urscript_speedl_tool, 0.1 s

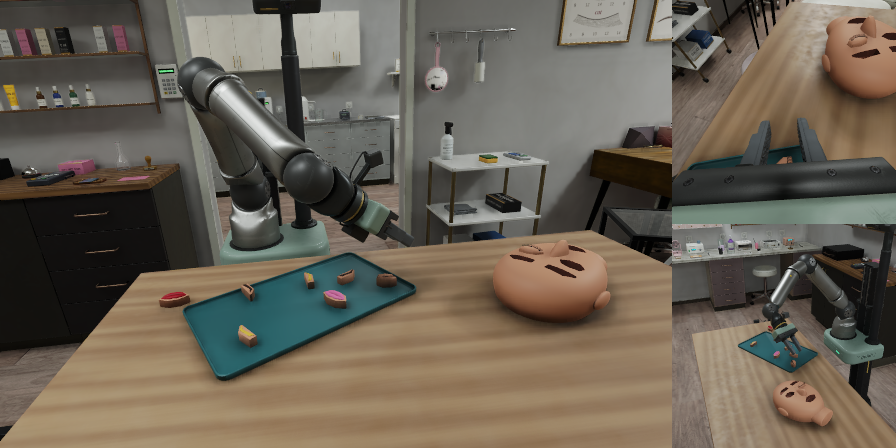R 106 261 637, 69 62 38, 48 0 -88, 31. Camera 363, -2 34 94, 100 5 0

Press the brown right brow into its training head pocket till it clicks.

speedl(in_tool([-0.148, -0.163, -0.081, 0.56, -0.10, -0.41]), a=5)
rq_move(183)
